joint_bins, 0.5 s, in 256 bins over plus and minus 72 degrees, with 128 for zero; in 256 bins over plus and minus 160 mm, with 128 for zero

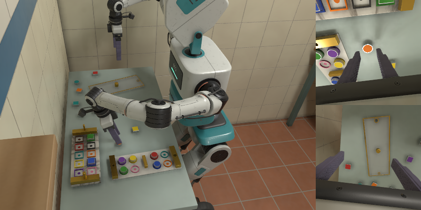R joints -11 128 23 110 128 -85 30, 373 -346 201, 0 0 -100, 0 100 0, 128. L joints 108 28 -115 85 -58 87 50, 439 154 51, -30 -1 -95, 2 -100 0, 44. Torso joints 277. Base. Camera 515 1070 1014, -20 -74 -64, -97 23 5

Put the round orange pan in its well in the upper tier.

128 128 128 128 128 128 128 255 123 127 127 127 126 124 127 87 128 128 128 128
